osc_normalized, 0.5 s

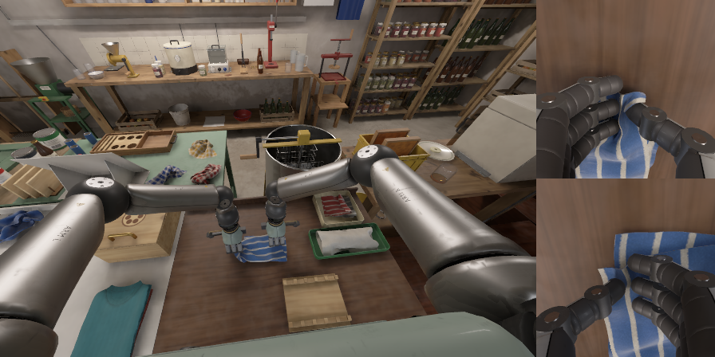R 482 -78 17, -3 -1 -100, -100 -1 3, 5, tips 0 -9 141, 23 11 145, 0 13 145, -23 12 145. L 471 94 16, -4 0 -100, 100 -1 -4, 4, tips 0 9 141, 23 -12 145, 0 -13 144, -23 -12 144. Base. Camera 133 -8 779, 68 -8 -73, -11 -99 0

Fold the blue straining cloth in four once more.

[0.000, 0.000, 0.000, 0.000, 0.000, 0.000, 0.80, 0.000, -0.031, 0.009, 0.000, 0.019, 0.004, 0.000, 0.017, 0.008, 0.000, 0.016, 0.008, -0.002, 0.002, 0.008, 0.000, 0.000, 0.000, 0.93, 0.000, -0.012, -0.001, 0.000, 0.007, 0.000, 0.000, 0.006, 0.004, 0.000, 0.009, 0.006, 0.000, 0.000, 0.000]
